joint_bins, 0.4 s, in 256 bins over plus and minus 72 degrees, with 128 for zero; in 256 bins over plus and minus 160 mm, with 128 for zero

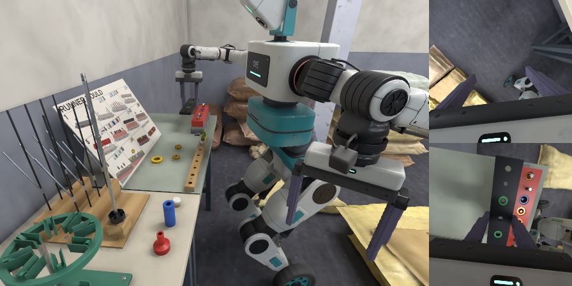R joints 87 84 -80 122 -87 95 -35, 350 -378 110, 1 0 -100, -96 28 0, 56. L joints 107 126 -91 127 -90 106 -134, 180 519 116, 0 0 -100, 71 -71 0, 128. Torso joints 234. Base. Camera 450 772 450, -18 -88 -44, -98 19 1

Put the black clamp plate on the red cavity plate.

129 138 133 146 134 131 136 91 128 128 128 128 128 128 128 255 128 128 128 128
